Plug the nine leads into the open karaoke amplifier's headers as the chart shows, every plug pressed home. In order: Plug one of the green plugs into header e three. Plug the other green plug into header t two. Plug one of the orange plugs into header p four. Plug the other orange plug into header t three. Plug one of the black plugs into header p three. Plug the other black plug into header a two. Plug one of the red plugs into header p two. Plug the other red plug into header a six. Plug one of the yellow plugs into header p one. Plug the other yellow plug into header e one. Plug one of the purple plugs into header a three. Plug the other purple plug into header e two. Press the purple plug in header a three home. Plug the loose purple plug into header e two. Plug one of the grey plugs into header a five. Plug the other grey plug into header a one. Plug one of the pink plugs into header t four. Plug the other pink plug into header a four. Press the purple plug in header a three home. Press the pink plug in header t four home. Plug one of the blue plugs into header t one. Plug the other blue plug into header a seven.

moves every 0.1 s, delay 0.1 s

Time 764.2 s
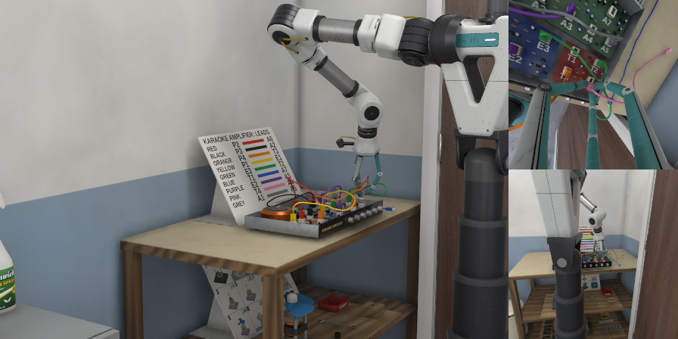C509 R591615844501594534560472575004t500483698i504501700m496501700e530484800

R501503508
R502501507
hold
hold
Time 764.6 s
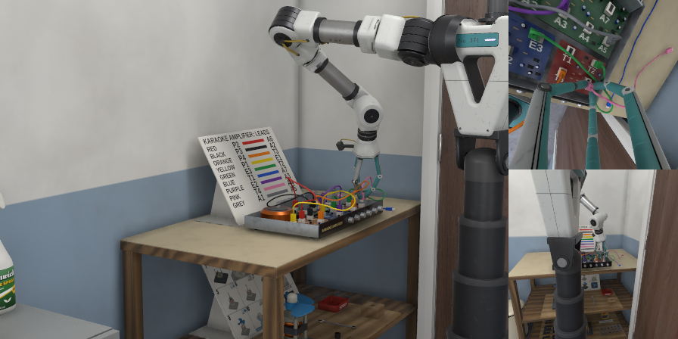C509 R591617846501594534560472575004t500482698i504500700m496501700e531485802

hold
hold
hold
hold
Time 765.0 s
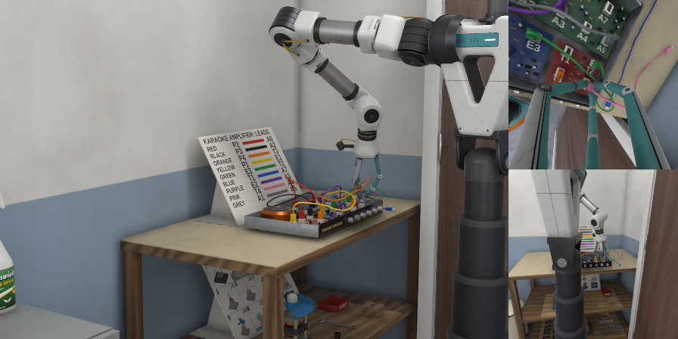C509 R591617847501594534560472575004t500482698i504500700m496501700e531485802

hold
R501500500500501500500
R501501500498502500500t500523491i468483481m533483481
R501503501496503501500t500528489i462480477m538480477
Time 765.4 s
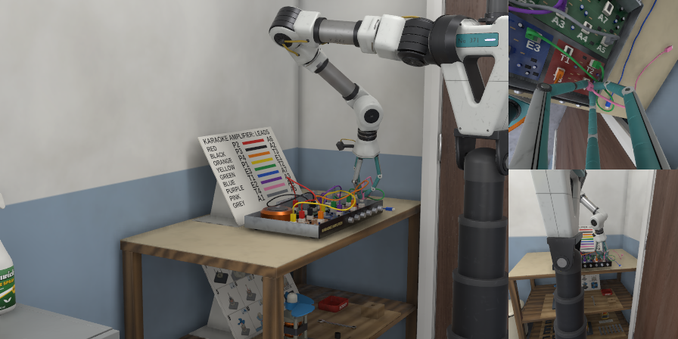C509 R591617847501594534560472575004t500482698i504500700m496501700e531485802

R502503501496502501500t500528489i462480476m538479476
R502503501
R502503500
R501503499
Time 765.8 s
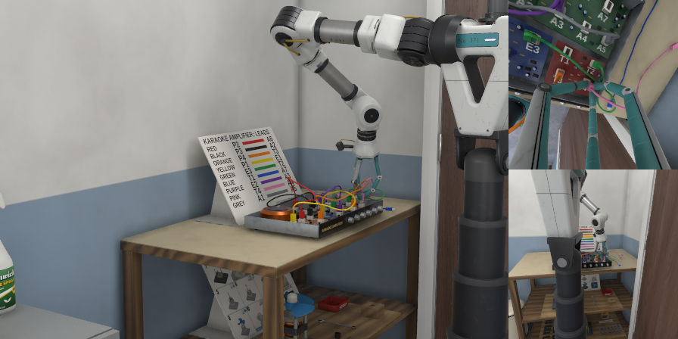C509 R591618848501595530562476575003t500484698i503501699m497501700e532485804

R501504499
R502505500
R502506500
R501507501
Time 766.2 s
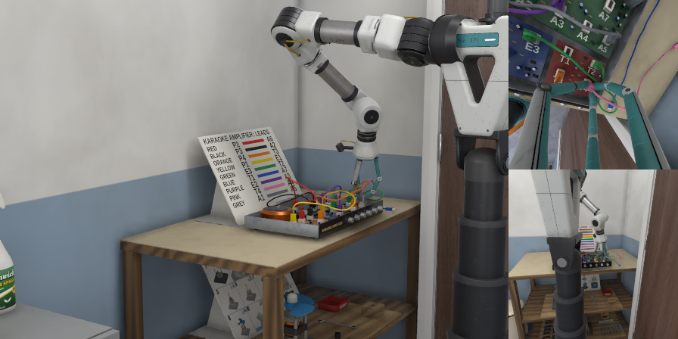C509 R591619847501595530562476575003t500484698i503501699m497501700e532485805

R501508501
R501509501
hold
R500508501m538478476
